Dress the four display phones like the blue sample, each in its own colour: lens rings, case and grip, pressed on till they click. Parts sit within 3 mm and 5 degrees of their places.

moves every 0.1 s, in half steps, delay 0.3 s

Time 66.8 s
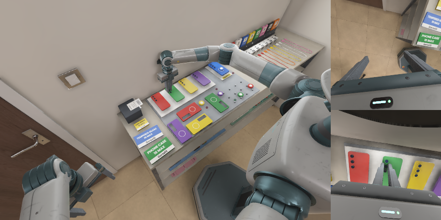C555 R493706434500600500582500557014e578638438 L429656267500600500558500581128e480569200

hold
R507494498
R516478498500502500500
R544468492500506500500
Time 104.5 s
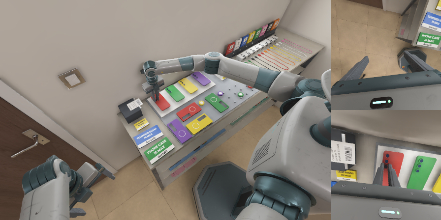C555 R471705413501600500582499557015e556639421 L429656267500600500558500581128e480569201

R508482500500496500500
R520468494500488500520
R552466483500460500500
R587474470500430500523
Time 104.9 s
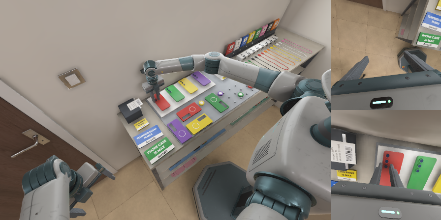C555 R471705413500600500582500557026e556639421 L429656267500600500558500581128e480569201

R617488460500408500500
R629498455500398500520
R632506452500394500500
R632510452499394499500
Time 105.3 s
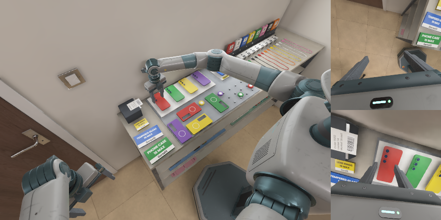C555 R476701411500600500571500570069e561637426 L429656267500600500558500581128e480569201

R632512449500394497500
R633516451500394497500
R632522452500394497500
R624528455499400499500
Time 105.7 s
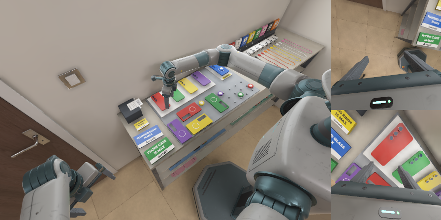C555 R499701403499600501515500599089e579639438 L429656267500600500558500581128e479569201

R598530464497420497500
R572530475499444499500
R539522485500468497500
hold
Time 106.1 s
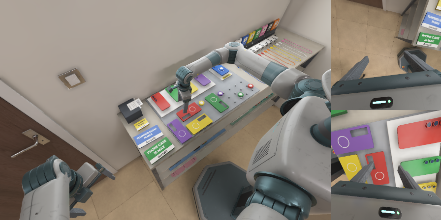C555 R516704397499600501466499594089e589640442 L429656267500600500558500581128e479569201

R508504497
hold
hold
hold
